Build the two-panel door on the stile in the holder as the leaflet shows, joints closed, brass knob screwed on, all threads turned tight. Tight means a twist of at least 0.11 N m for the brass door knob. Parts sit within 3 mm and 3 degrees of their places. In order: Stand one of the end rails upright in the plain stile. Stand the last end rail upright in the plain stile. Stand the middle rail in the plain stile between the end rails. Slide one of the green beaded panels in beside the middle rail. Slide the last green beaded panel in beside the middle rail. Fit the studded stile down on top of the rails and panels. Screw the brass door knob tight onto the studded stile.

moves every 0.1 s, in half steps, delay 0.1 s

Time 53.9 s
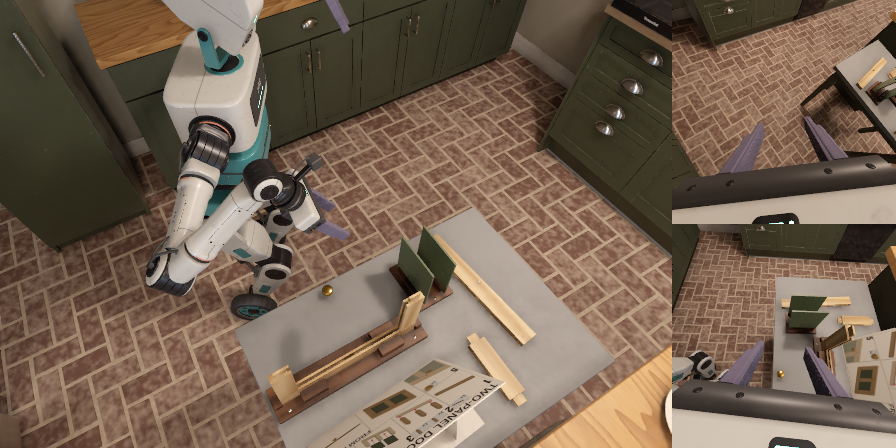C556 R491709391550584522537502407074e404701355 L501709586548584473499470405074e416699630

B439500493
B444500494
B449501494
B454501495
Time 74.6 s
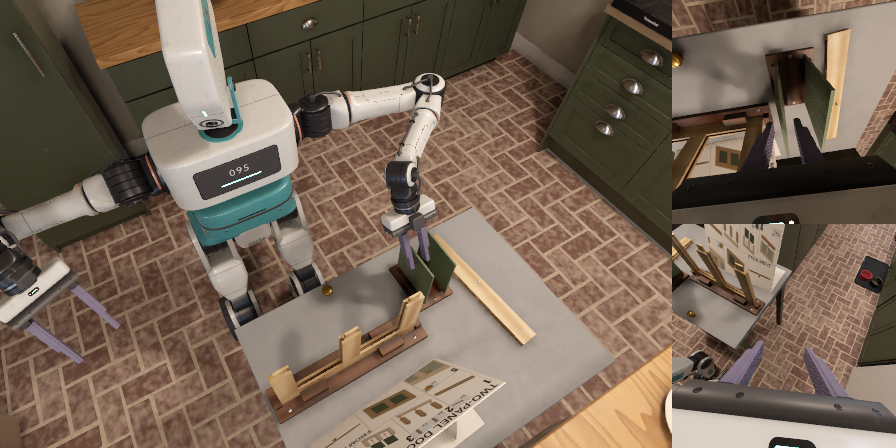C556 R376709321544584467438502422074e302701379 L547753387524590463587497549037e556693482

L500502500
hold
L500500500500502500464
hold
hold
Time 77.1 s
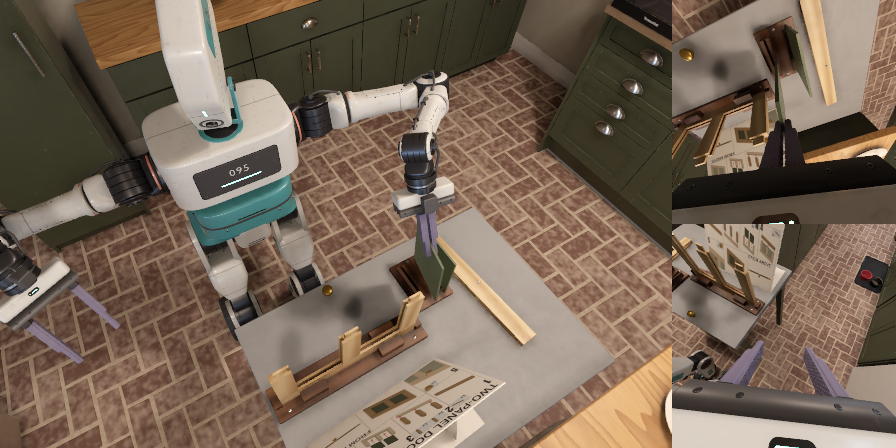C556 R376709321543584467438502422074e302701379 L550723377519588457596492525005e557685475

L514418450495536491500
L514418450495536491500
L512422450497534488500
L505434453497534488500e492466459
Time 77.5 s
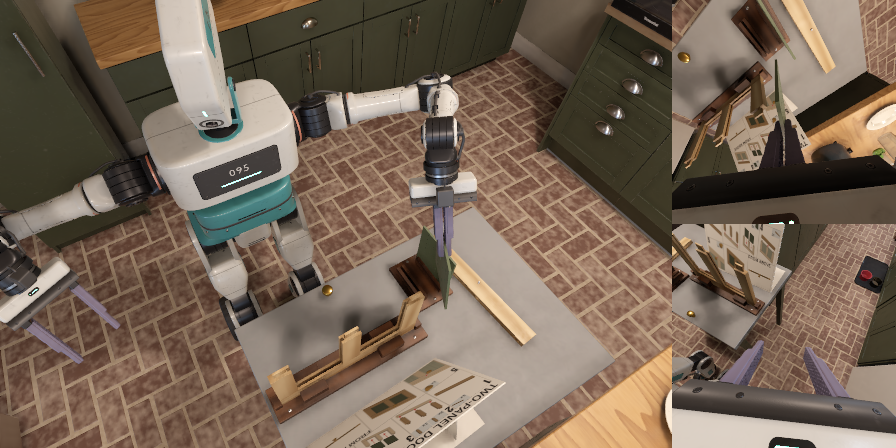C556 R376709321543584467438502422074e302701379 L553705366511586450599486498005e557680466

L491446457495536489500e492474467
L473468464493534490500
L455490476492534488500
L443498490490534486500
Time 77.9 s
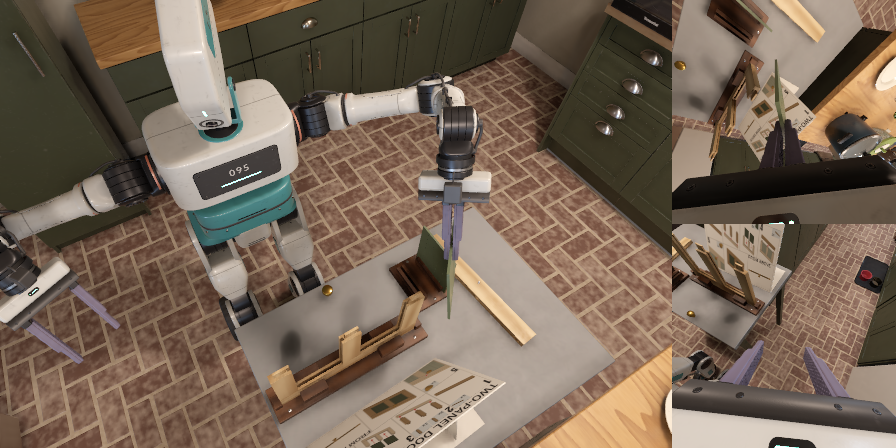C556 R376709321543584467438502422074e302701379 L551694356504584446594478473005e556675458

L438498502490532486500
L434500509490532486500
L434502511492532486500
L434500511490532486500
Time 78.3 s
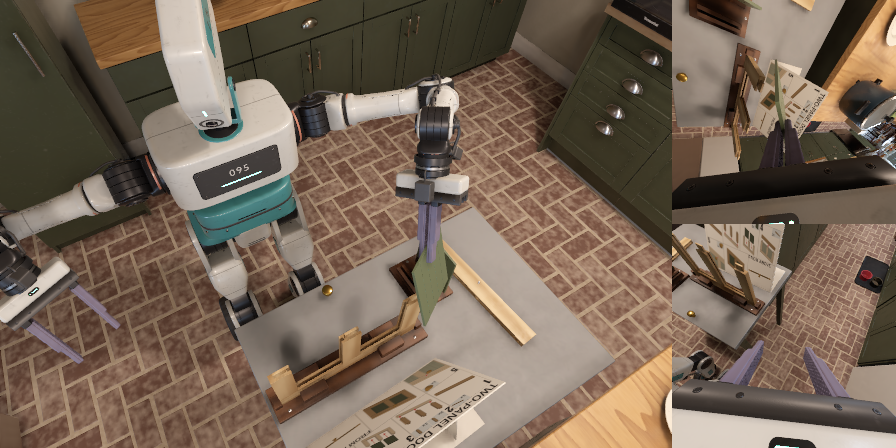C556 R376709321544584467438502422074e302701379 L538693356499579439581466453005e556677460

L433498512490532486500
L434498511490532486500e500498513
L434500511492534486500
L434502511492534486500
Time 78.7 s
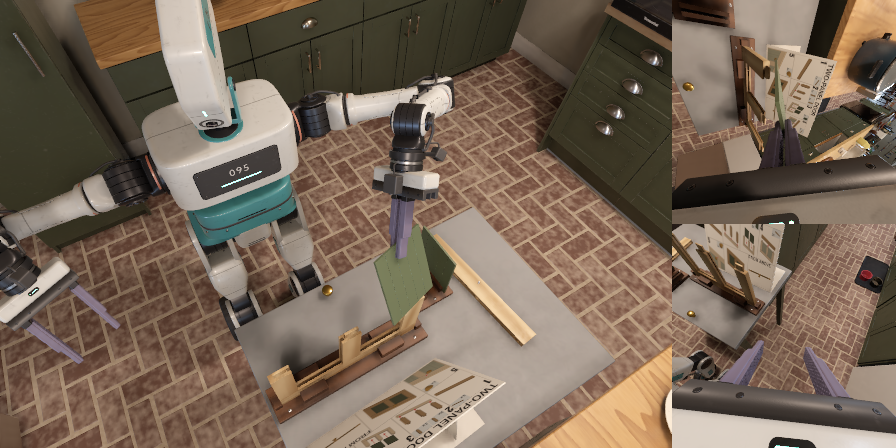C556 R376709321544584467438502422074e302700379 L524693358492575434564453439005e557678463

L438506510490530486500
L454520507491522490500
L473534506496514495500
L488538503499506498500
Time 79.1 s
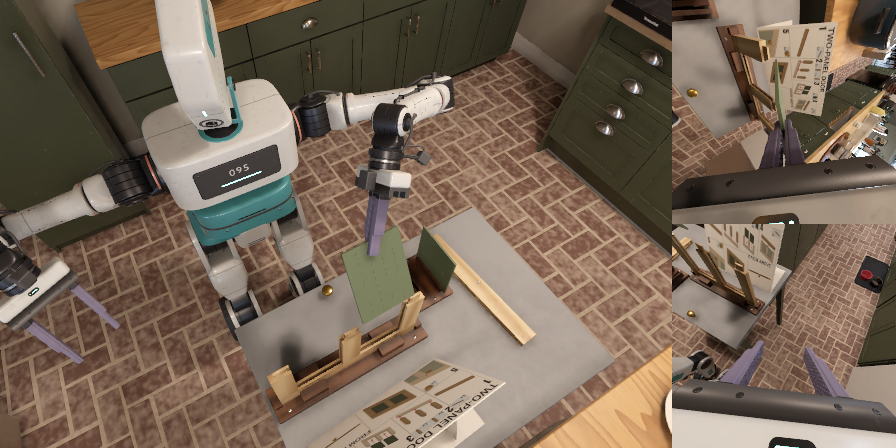C556 R376709321544584467438502422074e302700379 L511695361485571432544443431005e557680464

L496532501
L500518500
hold
hold
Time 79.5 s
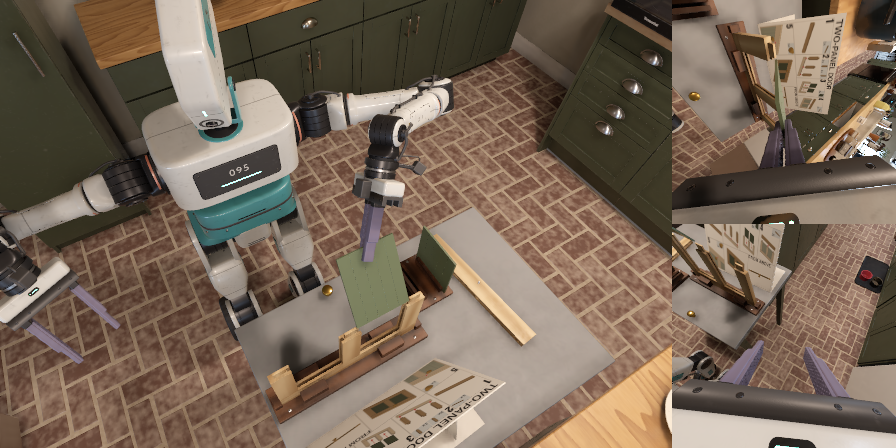C556 R376709321544584467438502422074e302701379 L509702361483571432542443430005e557682466

L500500500
hold
L500504500
L500510500
L501514502
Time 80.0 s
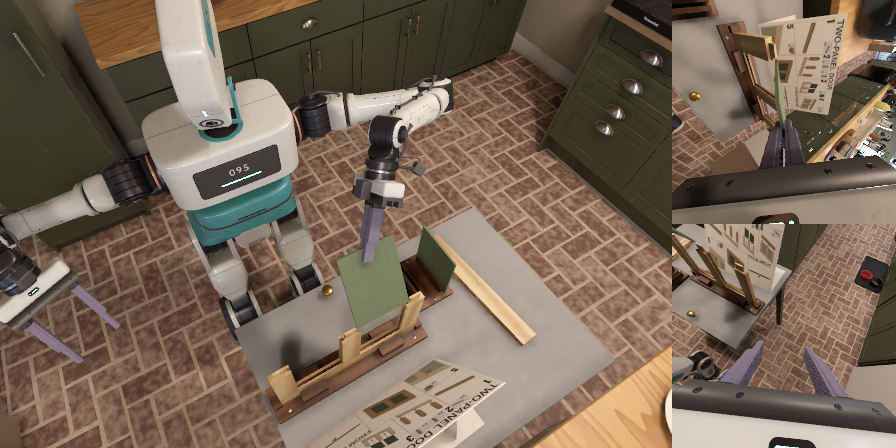C556 R376709321544584467438502422074e302701379 L509703361484571432542443430005e558682466

L501516502498502501500
L500516500
L500514500
L502508501
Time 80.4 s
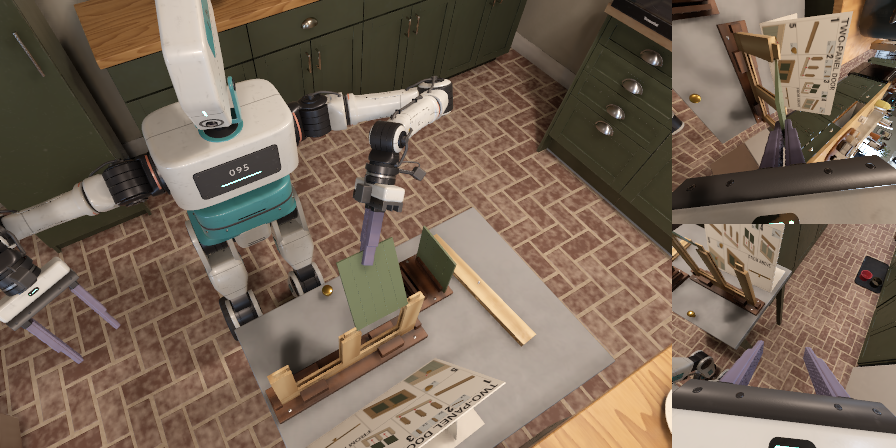C556 R376709321544584467438502422074e302701379 L509706361483571432542442430005e558684468

L505504503
L502504501502500499500
L500506500505500496500
L498506494507498496500
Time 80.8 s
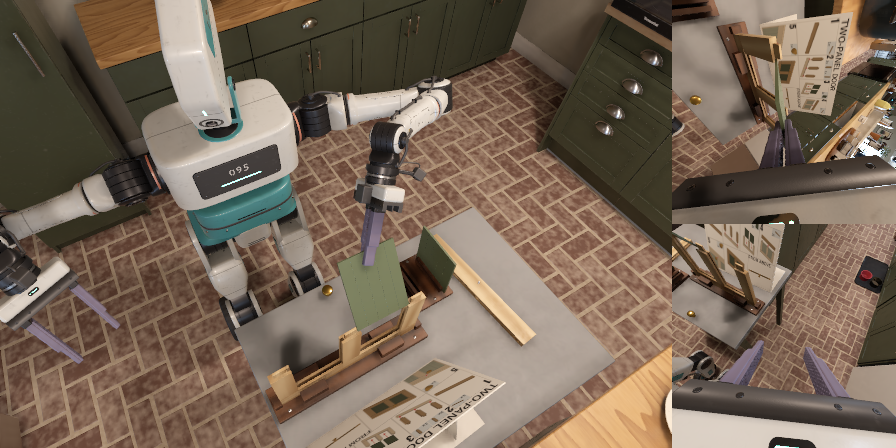C556 R376709321544584467438502422074e302700379 L510707362483571432541442430005e558685468

L499504490510498499500
L507498481518500505500
L515492473527500513500
L519490467532498517500e488470431
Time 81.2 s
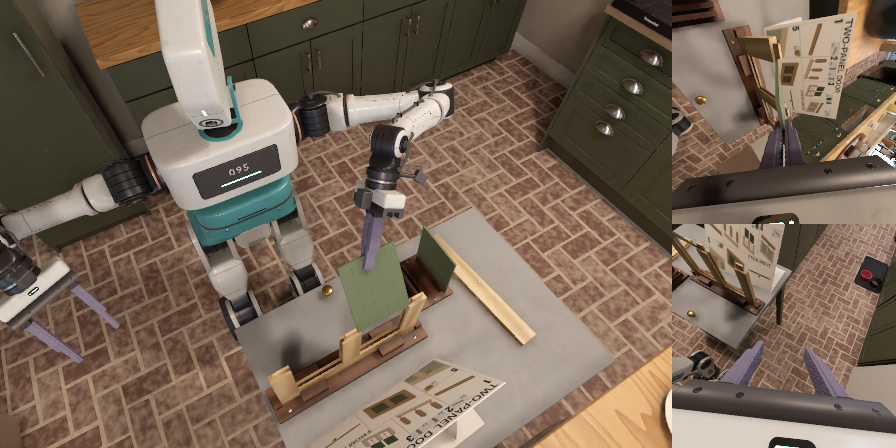C556 R376709321544584467438502422074e302701379 L510706358483577439541449424005e557682462

L521492465532498517500
L521496465532498517500
L520498463532498517500
L522500462532500517500
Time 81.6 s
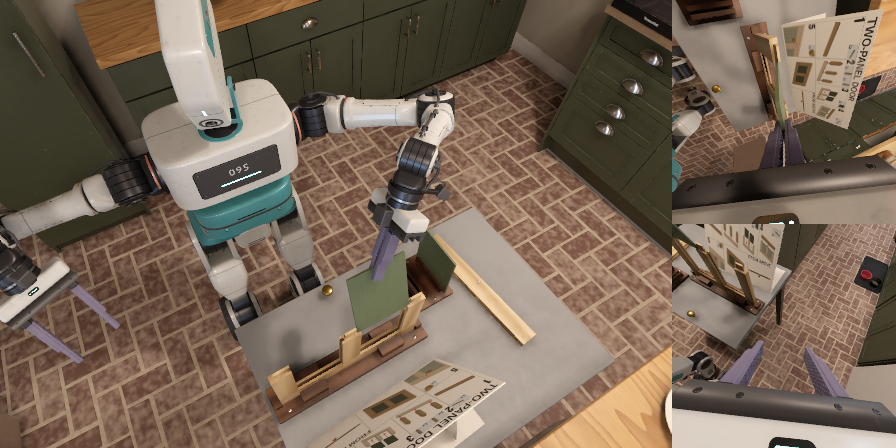C556 R376709321543584467438502422074e302701379 L514703351472587458546474415005e554677446

L522502462530500516500
L516500468522498512500
L508498479515498508500
L505496488507500504500
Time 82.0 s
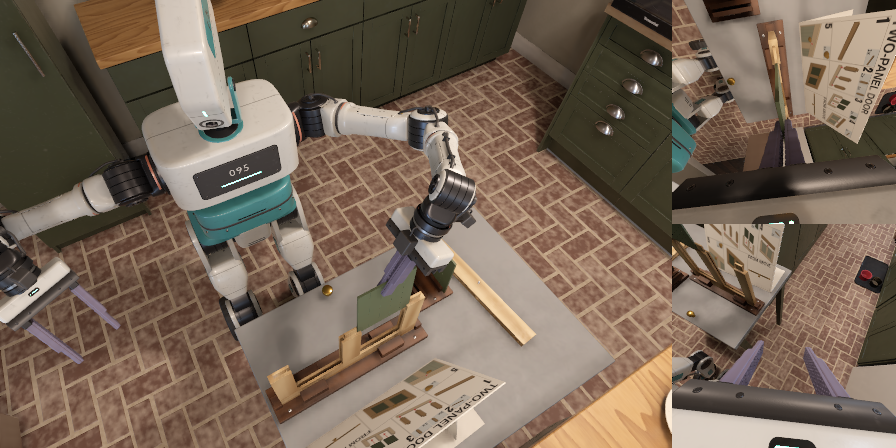C556 R376709321543584467438502422074e302701379 L518704344462590477548498412005e546674429

hold
hold
hold
hold
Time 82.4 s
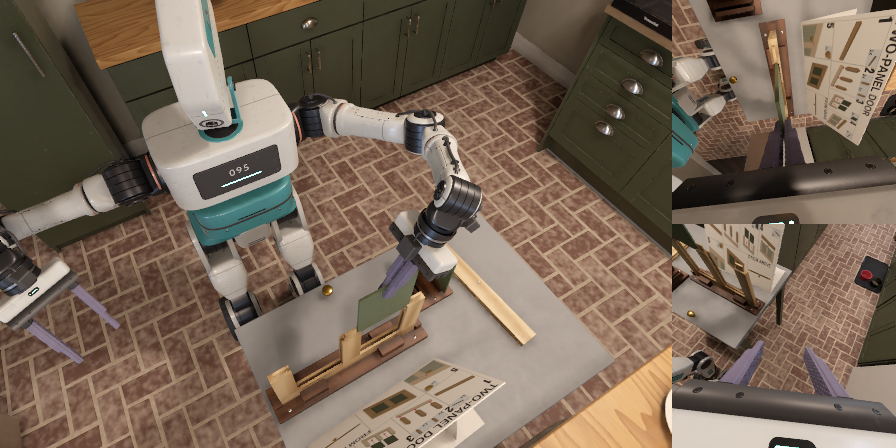C556 R376709321544584467438502422074e302700379 L518703343461590479548500412005e544673426

L500516500
L500536500
L500558500e515524514
L500572500e517530514
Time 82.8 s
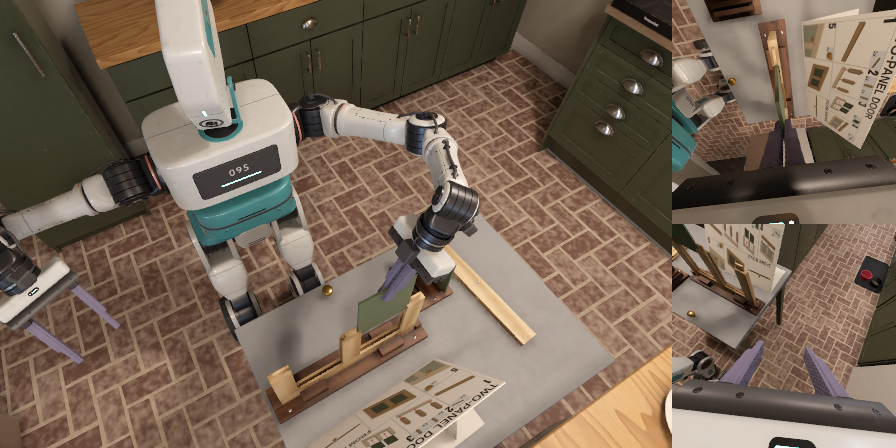C556 R376709321544584467438502422074e302700379 L518709343461590479548500412005e545675426

L500578500e517536514
L500578500e514538512
L501578502e512534511
L501576502e510532512
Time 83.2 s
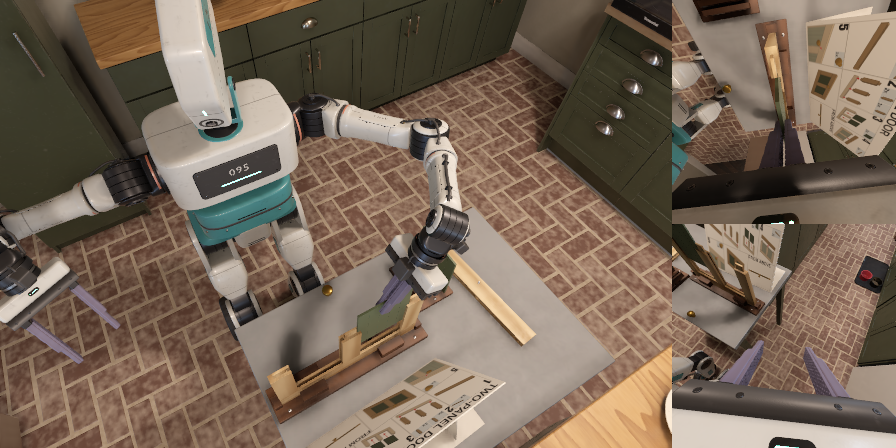C556 R376709321544584467438502422074e302700379 L518726343461590479548500412005e549683429

L500566500e507526510
L500554500
L500540500
L500530500
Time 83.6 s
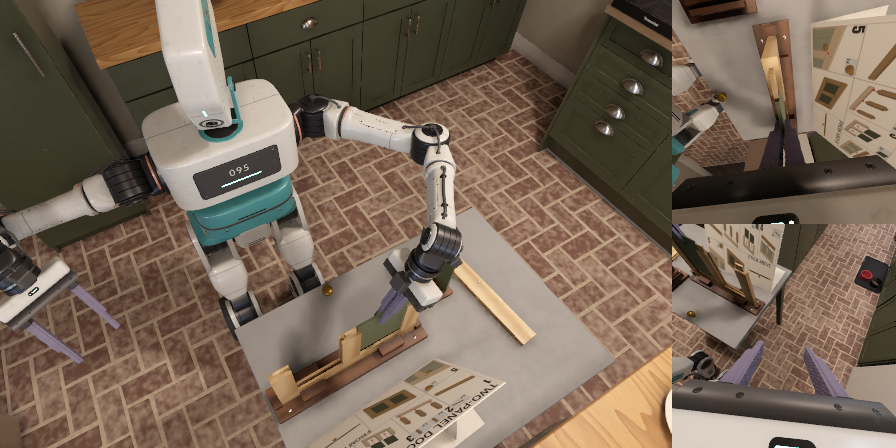C556 R376709321544584467438502422074e302700379 L518739343461590479548500412005e550689431

L500518500
L500512500
L500506500
hold
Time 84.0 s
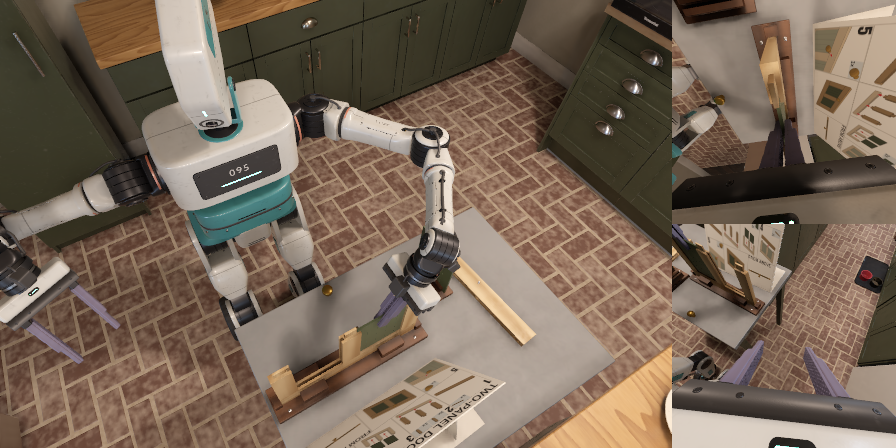C556 R376709321544584467438502422074e302701379 L518743343461590479548500412005e551691431

hold
L500504500500500500531
hold
hold
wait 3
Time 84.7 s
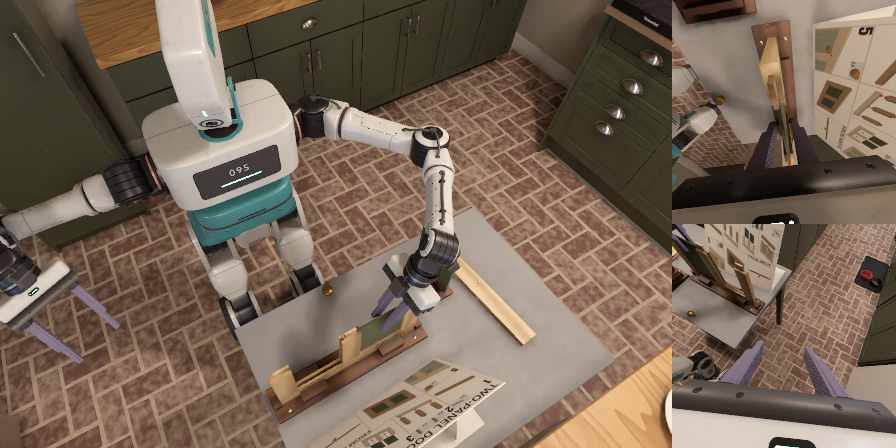C556 R376709321544584467438502422074e302701379 L518744343461590479548500412036e551691431

L500488500
L500468500
L500442500
L501418502500498500500
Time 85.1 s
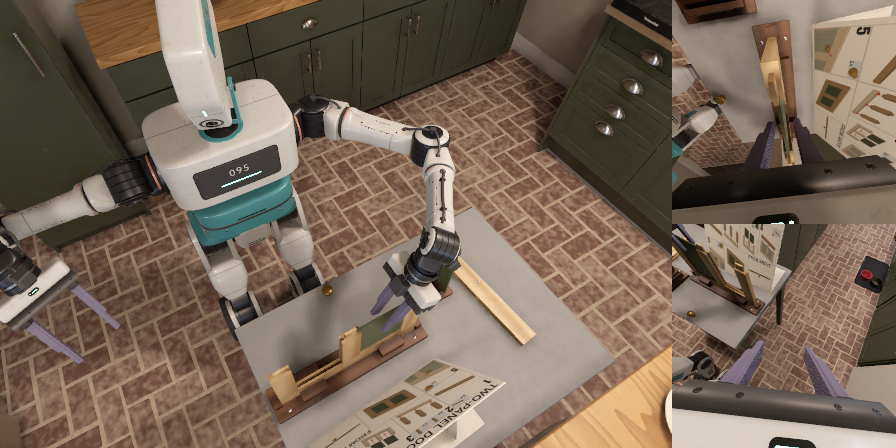C556 R376709321544584467438502422074e302701379 L518741343461590479548500412036e551690431

L506420507501490498500
L515444514503478497500e504464522
L524472526503470495500
L532488538503466495500
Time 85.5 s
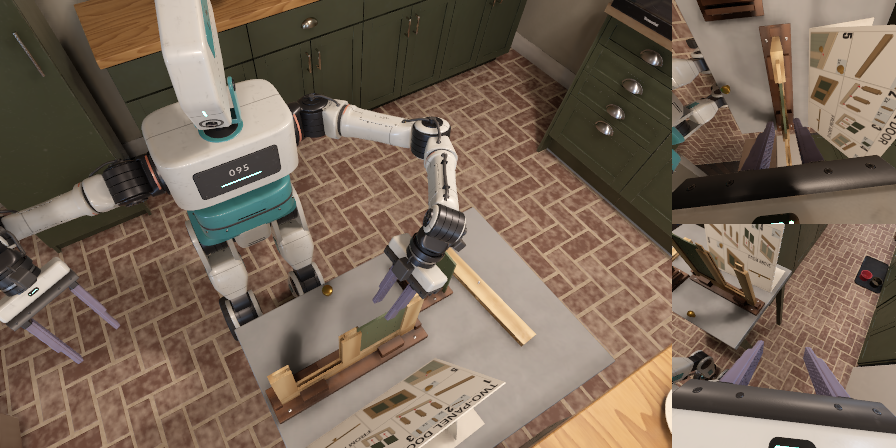C556 R376709321544584467438502422074e302701379 L520725344465591477555500417036e550683433

L537496545501464498500
L538500545499464498500
L541500546501464496500
L540500549501464496500
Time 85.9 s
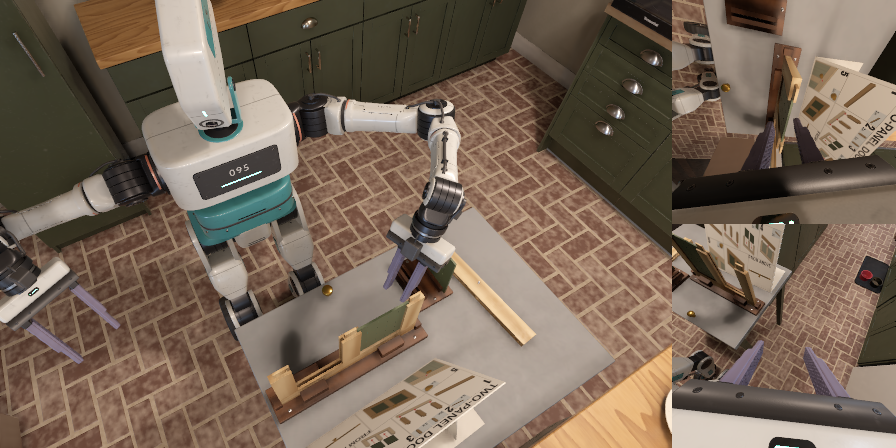C556 R376709321544584467438502422074e302701379 L528724353475591469575498434036e555682446

L540500549499464498500
L540502549499464498500
L539502547501464498500
L539504547501466498500
